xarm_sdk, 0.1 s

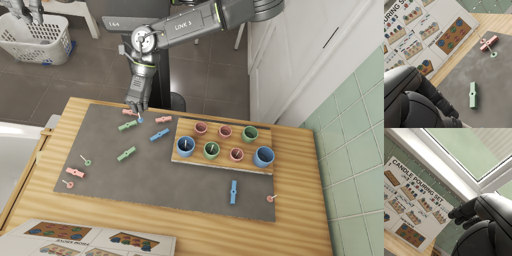R 492 -25 508, 10 -5 -99, 97 -23 11, 81, tips 13 -10 103, 18 89 104, 3 90 105, -11 90 102, -24 88 86. L 443 35 146, 6 -2 -100, -95 31 -7, 0, tips 12 -31 105, 14 -43 105, 6 -37 61, -8 -34 54, -18 -33 49. Base. Camera 822 157 713, -48 7 -87, 3 100 6
right.set_servo_cartesian([492.1, -25.4, 507.6, 173.6, 1.6, 76.2])
right.set_gripper_position(850)
right.move_thumb(12.6, -10.3, 103.3)
right.move_index(17.7, 89.0, 104.3)
right.move_middle(3.3, 89.5, 105.3)
right.move_ring(-10.5, 89.9, 102.2)
right.move_little(-23.7, 87.9, 85.8)
left.set_servo_cartesian([443.1, 35.3, 146.3, -176.1, -0.2, -108.1])
left.set_gripper_position(0)
left.move_thumb(12.2, -30.7, 104.5)
left.move_index(14.0, -43.2, 105.4)
left.move_middle(5.6, -36.6, 60.6)
left.move_ring(-8.3, -33.8, 53.9)
left.move_little(-17.8, -32.9, 48.6)
base.move(0.0, 0.0, 0.0)

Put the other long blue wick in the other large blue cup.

right.set_servo_cartesian([491.9, -25.4, 507.8, 173.6, 1.7, 76.2])
left.set_servo_cartesian([465.6, 108.1, 158.1, -176.1, 0.0, -106.6])
left.move_thumb(12.6, -33.6, 103.7)
left.move_index(13.8, -45.2, 104.7)
left.move_middle(5.6, -36.5, 61.3)
left.move_ring(-8.3, -33.8, 54.5)
left.move_little(-17.6, -32.9, 48.5)
base.move(0.0, 0.1, 0.0)
